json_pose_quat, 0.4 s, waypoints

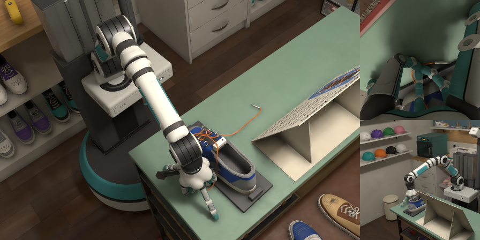R 661 -90 2, 1 12 -99, 0 99 12, 0, tips 0 -8 134, 114 -37 128, 6 4 135, -6 5 136, -113 -37 129. Base. Camera 1087 -420 1114, -48 33 -81, 66 75 -8
{"arm": {"position": [0.661, -0.090, 0.002], "rotation": [0.005, -0.001, 0.998, 0.062], "gripper": 0.000, "thumb": [0.000, -0.008, 0.134], "index": [0.114, -0.037, 0.128], "middle": [0.006, 0.004, 0.135], "ring": [-0.006, 0.005, 0.136], "little": [-0.113, -0.037, 0.129]}, "base": [0.000, 0.000, 0.000]}

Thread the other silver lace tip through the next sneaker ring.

{"arm": {"position": [0.661, -0.091, 0.000], "thumb": [0.000, -0.002, 0.130], "index": [0.110, -0.036, 0.131], "middle": [0.000, 0.000, 0.132], "ring": [0.000, -0.001, 0.133], "little": [-0.110, -0.036, 0.132]}}
